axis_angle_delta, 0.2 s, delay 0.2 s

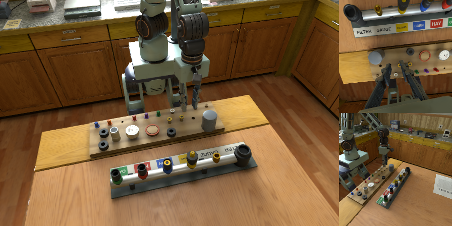R 408 57 137, 1 0 -100, 15 -99 0, 31. Base. Camera 976 -139 694, -69 15 -71, 23 97 -2

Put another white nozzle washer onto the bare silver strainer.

position: -7.4 5.0 -3.7; rotation: -0.02 0.06 1.00 8.5
